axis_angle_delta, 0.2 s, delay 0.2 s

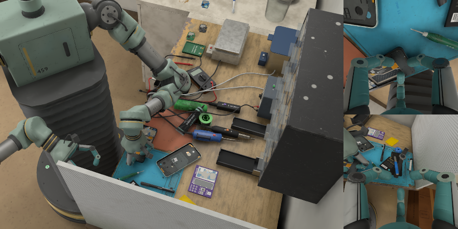R 411 -30 140, 71 50 -50, 50 -85 -15, 44, tips 0 -30 132, 26 15 133, -26 15 132. L 353 150 9, 0 0 -100, 67 -74 0, 32, tips 0 24 132, 21 -12 132, -21 -12 133. Base. Camera 1015 -79 1259, -50 29 -82, 48 87 1

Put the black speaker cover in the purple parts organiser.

right position: 0.0 0.0 0.0; rotation: 0.97 -0.18 0.13 0.1; gripper: 4.4; thumb: 0.0 0.1 0.0; index: 0.0 0.0 0.0; middle: 0.0 -0.1 0.0
left position: -0.1 0.1 -0.2; rotation: 0.72 0.69 -0.06 0.2; gripper: 1.9; thumb: 0.0 -0.4 -0.2; index: -0.6 0.4 -0.3; middle: 0.7 0.4 -0.4
base: 0.0 0.0 0.0
